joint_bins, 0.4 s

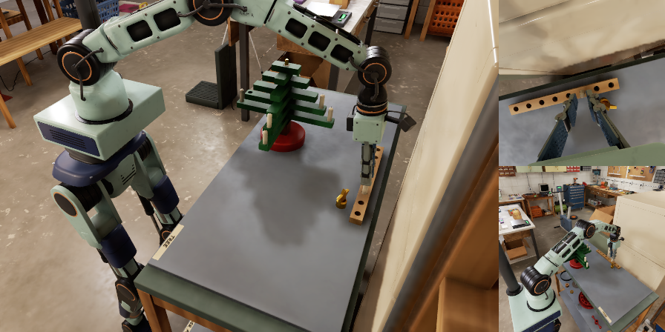R joints -13 60 -2 55 0 57 12, 714 141 93, 14 0 -99, 1 -100 0, 23. Torso joints 438. Base. Camera 750 -615 707, -33 69 -64, 91 42 -1

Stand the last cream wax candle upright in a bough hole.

128 134 128 129 128 121 128 42 128 128 128 128
